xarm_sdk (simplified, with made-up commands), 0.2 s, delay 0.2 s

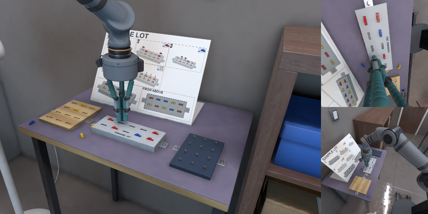R 652 -188 48, 0 0 -100, -86 -50 0, 8. Base. Camera 88 -580 441, 81 37 -46, 43 -90 4
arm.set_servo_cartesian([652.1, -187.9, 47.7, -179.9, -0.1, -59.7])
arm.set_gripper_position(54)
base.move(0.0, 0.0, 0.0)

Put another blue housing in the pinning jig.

arm.set_servo_cartesian([652.1, -187.9, 41.9, -179.9, -0.1, -59.6])
arm.set_gripper_position(38)
base.move(0.0, 0.2, 0.0)
